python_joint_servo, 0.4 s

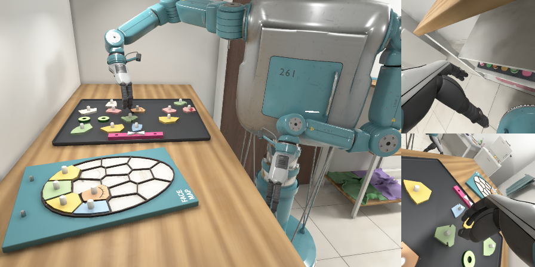R joints 84 126 -104 100 138 -55 -92, 206 -564 873, 1 0 -100, 76 65 1, 18, tips 15 31 125, 24 64 126, 7 63 125. L joints 13 9 -72 109 -22 -92 70, 269 -21 681, -13 0 -99, -99 0 13, 96, tips 15 12 123, 21 -106 124, 4 -106 125. Torso joints 263. Base. Camera 975 -53 1181, -87 -26 -42, -31 95 6
right.servo_j([1.474, 2.192, -1.823, 1.742, 2.409, -0.967, -1.606])
right.gripper.move(0.018)
right.move_thumb(0.015, 0.031, 0.125)
right.move_index(0.024, 0.064, 0.126)
right.move_middle(0.007, 0.063, 0.125)
left.servo_j([0.228, 0.155, -1.253, 1.900, -0.381, -1.604, 1.220])
left.gripper.move(0.096)
left.move_thumb(0.015, 0.012, 0.123)
left.move_index(0.021, -0.106, 0.124)
left.move_middle(0.004, -0.106, 0.125)
torso.move(0.263)
base.move(0.000, 0.000, 0.000)

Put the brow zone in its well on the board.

right.servo_j([1.490, 2.199, -1.859, 1.711, 2.404, -1.032, -1.703])
right.move_thumb(0.015, 0.030, 0.125)
left.servo_j([0.227, 0.154, -1.253, 1.900, -0.381, -1.605, 1.220])
